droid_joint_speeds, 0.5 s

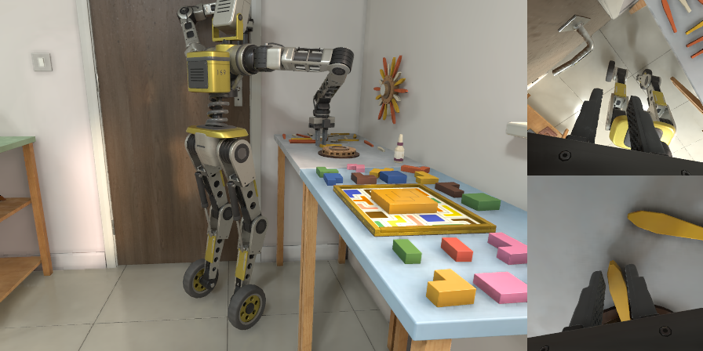R joints 88 71 -121 119 -108 61 -17, 331 -304 854, 1 1 -100, 94 -34 0, 24. L joints -13 139 50 103 -36 100 -134, 320 211 1300, 0 0 -100, 0 -100 0, 28. Torso joints 464. Base. Camera -1052 -1295 1145, 69 68 -26, 70 -71 0

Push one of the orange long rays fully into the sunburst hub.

[0.03, -0.26, 0.15, 0.01, 0.11, 0.12, 0.30, 0.71, -0.01, 0.01, 0.00, -0.01, 0.00, -0.01, 0.00, 0.74, 0.000, 0.000, 0.000, 0.000]
